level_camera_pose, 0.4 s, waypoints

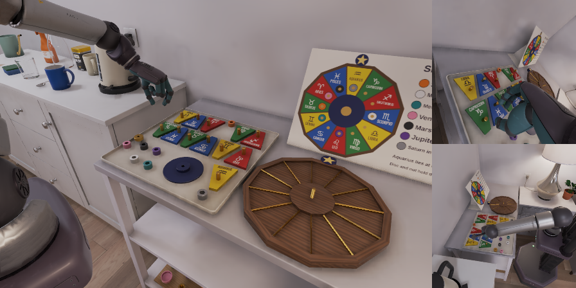R -199 334 778, 0 100 0, 100 0 -2, 25, tips 15 26 125, 24 67 126, 6 67 125, -10 40 66, -21 39 59. Base. Camera 462, -1 55 84, 100 3 0
R450584445500600500600500498025t500500500i500500500m500500500r500500500l500500500 B500500500

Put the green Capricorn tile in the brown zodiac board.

R449603444500600500600500497025r500500501
